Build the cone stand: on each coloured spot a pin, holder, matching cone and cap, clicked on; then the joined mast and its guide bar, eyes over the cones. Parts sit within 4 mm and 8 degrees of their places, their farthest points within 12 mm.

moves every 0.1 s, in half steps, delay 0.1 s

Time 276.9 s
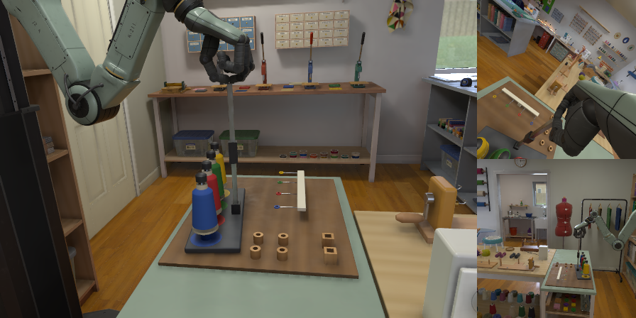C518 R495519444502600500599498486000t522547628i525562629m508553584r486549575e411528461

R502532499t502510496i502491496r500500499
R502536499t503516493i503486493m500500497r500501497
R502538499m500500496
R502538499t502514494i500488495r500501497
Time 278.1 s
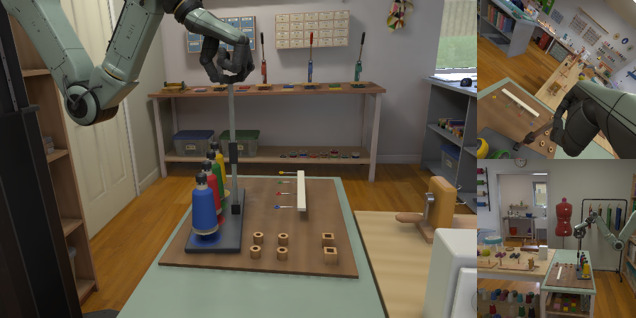C518 R495520444503600500599497486000t521548627i526561629m508554576r486552567e410528461

R500460500t504515492i503487492
R498464501
R498476501
R500486500
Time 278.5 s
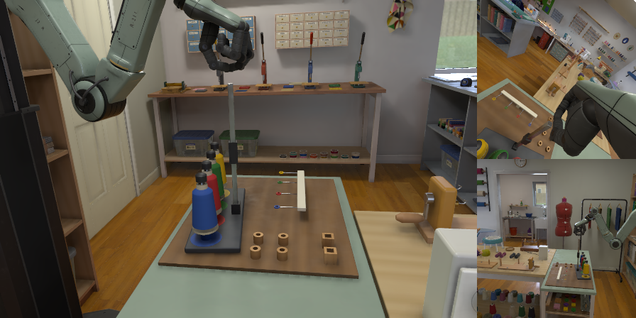C518 R495512443502600500599498486000t521548628i526561629m508554576r486551567e416525460

Rt503513493i502489493m500501498r500501499
Rt503508496i502494496m500501497r500501497
Rt502503498i501498499m500501497
Rt500499500i499502501r500501499
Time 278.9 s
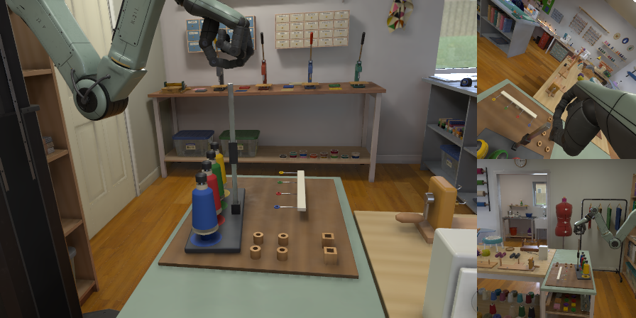C518 R495511443502600500599498486000t522548628i527561629m509555574r486552565e417524459

Rt500498500i499502501m500500501r500500502
Rt500495503i499508507m500498506r500500502
Rt499483515i498527519m499494525r500499503
Rt500462522i501550521m498516560r500498506
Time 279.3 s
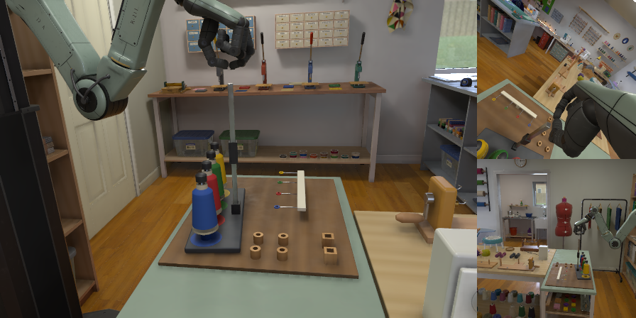C518 R495511443502600500599498486000t522545630i526567634m509553577r486552567e417524459

Rt496448515i505553510m499555567r500495509
Rt498461506i506533500m501567549r500498507
Rt500478499r500499507
Rt501491498i502505498m501522502r500500505
